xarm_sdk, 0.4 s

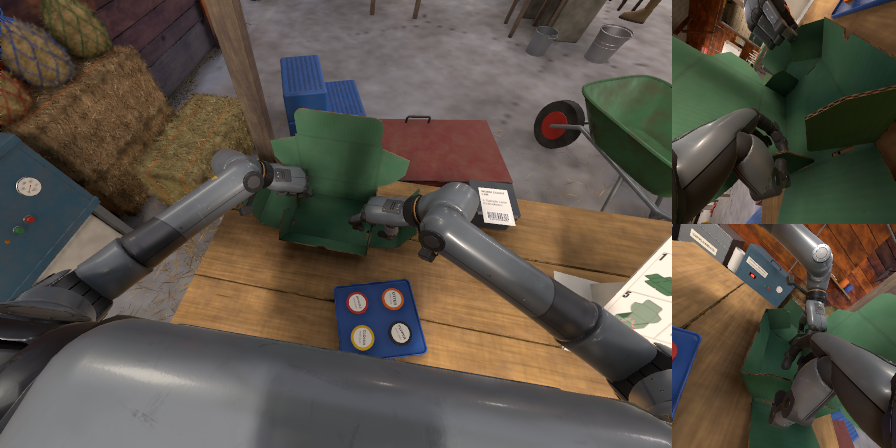R 440 -26 80, 11 13 -98, 26 95 16, 19, tips 18 22 108, 26 70 109, 6 44 75, -13 40 67. L 548 181 44, 35 -2 -94, -26 96 -12, 0, tips 14 -36 107, 24 -49 108, 6 -46 62, -14 -43 57. Base. Head 9 59. Camera 114 9 635, 51 8 -86, 15 -99 0
right.set_servo_cartesian([439.6, -26.0, 79.7, 170.9, 4.0, 164.1])
right.set_gripper_position(165)
right.move_thumb(17.6, 21.6, 107.9)
right.move_index(26.0, 69.6, 109.0)
right.move_middle(5.6, 43.6, 75.2)
right.move_ring(-13.1, 40.2, 66.7)
left.set_servo_cartesian([548.3, 180.9, 43.7, -172.7, 19.2, -162.4])
left.set_gripper_position(0)
left.move_thumb(14.0, -36.3, 107.1)
left.move_index(24.1, -49.0, 108.2)
left.move_middle(5.6, -45.9, 61.7)
left.move_ring(-13.6, -42.8, 56.5)
base.move(0.0, 0.0, 0.0)
head.move(8.8, 59.0)

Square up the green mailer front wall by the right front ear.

right.set_servo_cartesian([440.9, -25.6, 69.2, 171.0, 3.9, 164.1])
right.set_gripper_position(66)
right.move_thumb(17.7, 30.8, 104.9)
right.move_index(24.9, 59.6, 105.1)
right.move_middle(5.6, 43.6, 72.1)
right.move_ring(-13.1, 40.2, 63.7)
left.set_servo_cartesian([549.0, 182.0, 33.3, -173.0, 18.3, -162.5])
left.move_thumb(21.4, -55.5, 96.5)
left.move_index(23.1, -32.2, 95.1)
left.move_middle(5.6, -45.2, 63.3)
left.move_ring(-13.4, -42.4, 56.8)
